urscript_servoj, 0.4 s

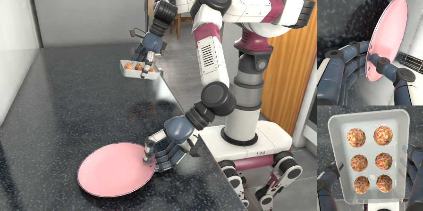R joints 81 3 99 85 -125 -92 167, 575 80 1022, 42 1 -91, 3 -100 0, 101, tips 0 -57 146, 23 61 147, 0 61 147, -23 61 147. L joints 100 4 -54 85 132 -62 67, 632 549 951, 74 0 -68, 68 0 74, 0, tips 0 9 143, 23 -6 145, 0 -6 145, -23 -7 145. Torso joints 268. Camera 742 1092 1417, -20 -85 -48, -97 23 1
servoj([1.4197, 0.0467, 1.7288, 1.4785, -2.1855, -1.6129, 2.9110]) # right
rq_move(51) # right
set_thumb([0.000, -0.057, 0.146]) # right
set_index([0.023, 0.061, 0.147]) # right
set_middle([0.000, 0.061, 0.147]) # right
set_ring([-0.023, 0.061, 0.147]) # right
servoj([1.7386, 0.0757, -0.9476, 1.4798, 2.2985, -1.0815, 1.1744]) # left
rq_move(255) # left
set_thumb([0.000, 0.009, 0.143]) # left
set_index([0.023, -0.006, 0.145]) # left
set_middle([0.000, -0.006, 0.145]) # left
set_ring([-0.023, -0.007, 0.145]) # left
set_torso([0.268])

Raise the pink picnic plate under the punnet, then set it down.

servoj([1.4942, 0.0106, 1.7997, 1.4057, -2.1171, -1.6256, 2.7510]) # right
rq_move(81) # right
set_thumb([0.000, -0.028, 0.145]) # right
set_index([0.023, 0.043, 0.149]) # right
set_middle([0.000, 0.044, 0.150]) # right
set_ring([-0.023, 0.044, 0.149]) # right
servoj([1.7840, 0.0410, -0.8828, 1.6796, 2.5934, -1.2930, 0.9133]) # left
set_thumb([0.000, -0.014, 0.130]) # left
set_index([0.023, 0.005, 0.140]) # left
set_middle([0.000, 0.005, 0.140]) # left
set_ring([-0.023, 0.005, 0.140]) # left
